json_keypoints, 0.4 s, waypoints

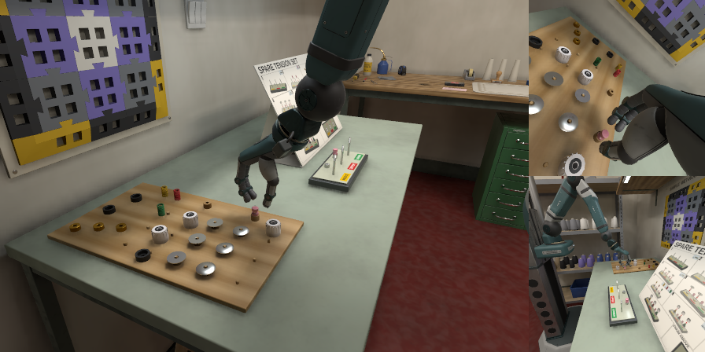R 531 -141 61, -1 0 -100, 95 -32 -1, 26, tips 15 27 124, 24 67 125, 6 67 125. Base. Camera 316 395 375, 32 -85 -42, -93 -36 0
{"arm": {"points": [532.4, -141.4, 181.0, 509.7, -133.7, 61.2, 553.1, -148.2, 60.8], "thumb": [15.1, 26.6, 124.4], "index": [24.2, 67.5, 124.9], "middle": [6.5, 67.2, 125.2]}, "base": [0.0, 0.0, 0.000]}

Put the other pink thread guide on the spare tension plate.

{"arm": {"points": [539.3, -142.0, 153.3, 517.5, -134.9, 33.3, 560.5, -149.3, 33.2], "thumb": [15.3, 26.7, 124.4], "middle": [6.5, 67.3, 125.1]}, "base": [0.3, 0.0, -0.001]}
